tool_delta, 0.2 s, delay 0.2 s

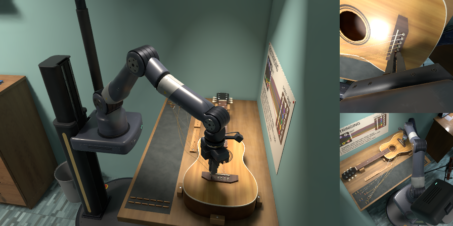R 128 688 681, 1 100 1, 41 0 -91, 6. Base. Camera 816, -2 54 84, 100 4 0

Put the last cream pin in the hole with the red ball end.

R502499504500500500494 B500500500
